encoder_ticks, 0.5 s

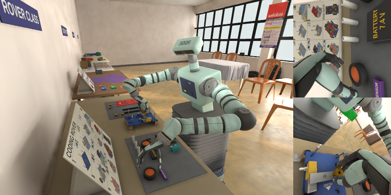R joints 88 35 -55 83 146 -107 -36, 490 -4 96, 0 0 -100, -71 71 0, 18, tips 12 23 105, 20 52 106, 5 53 105. L joints 45 83 -35 102 59 -54 20, 611 438 48, 29 50 -82, -87 50 0, 69, tips 13 2 104, 20 -80 105, 5 -80 105. Torso joints 135. Base. Camera 793 921 560, -31 -88 -35, -94 34 -1
3046,2449,1417,2989,3705,828,1634,18,12,23,105,20,52,106,5,53,105,2555,2991,1645,3210,2718,1433,2270,69,13,2,104,20,-80,105,5,-80,105,135,0,0,2048

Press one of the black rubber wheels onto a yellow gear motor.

3038,2440,1412,2982,3691,832,1629,2,15,37,101,18,43,103,5,50,104,2555,2991,1645,3209,2718,1432,2270,70,13,2,104,20,-80,105,5,-81,105,135,0,0,2048
